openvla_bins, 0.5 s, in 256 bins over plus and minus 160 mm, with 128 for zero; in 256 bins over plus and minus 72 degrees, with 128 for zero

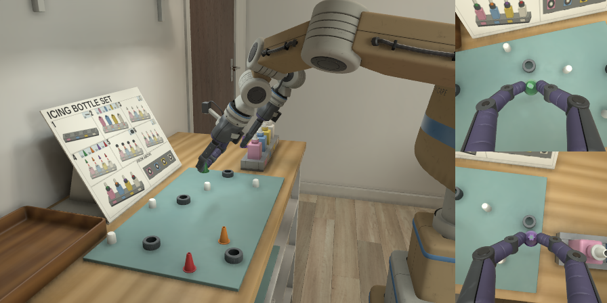R 52 -30 1090, -53 77 37, 21 -30 93, 12, tips 0 -15 146, 0 14 146. L -56 34 895, -49 72 49, 46 -27 85, 12, tips 0 14 146, 0 -15 146. Base. Camera 425, 0 -95 -30

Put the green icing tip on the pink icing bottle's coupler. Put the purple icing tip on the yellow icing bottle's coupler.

88 83 119 129 121 126 0 128 128 128 128 128 128 151 76 138 128 144 133 0 128 128 128 128 128 128 128 128 128
